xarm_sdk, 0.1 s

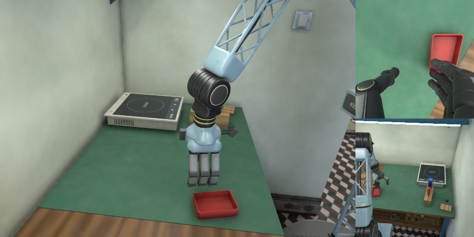R 704 115 87, 1 -13 -99, -14 98 -13, 76, tips 0 -52 176, 30 48 178, 0 48 178, -30 48 178. Base. Camera 770 744 557, 1 -90 -43, -100 -3 4
arm.set_servo_cartesian([704.5, 114.8, 87.2, -172.4, -0.3, -172.1])
arm.set_gripper_position(427)
arm.move_thumb(0.0, -51.5, 175.9)
arm.move_index(30.3, 48.2, 178.1)
arm.move_middle(0.0, 48.2, 178.1)
arm.move_ring(-30.3, 48.2, 178.1)
base.move(0.0, 0.0, 0.0)

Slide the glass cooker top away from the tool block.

arm.set_servo_cartesian([739.4, 63.0, 95.6, -166.9, -0.3, -174.2])
arm.set_gripper_position(340)
arm.move_thumb(0.0, -45.1, 175.9)
arm.move_index(30.3, 36.2, 178.1)
arm.move_middle(0.0, 36.2, 178.1)
arm.move_ring(-30.3, 36.2, 178.1)
